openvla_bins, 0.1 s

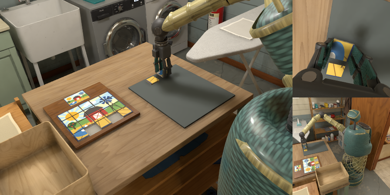R 86 -139 1443, 9 80 59, 58 44 -68, 50. Base. Camera 794, -8 -80 -59

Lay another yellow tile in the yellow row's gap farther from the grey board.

121 129 118 128 128 128 104 128 128 128
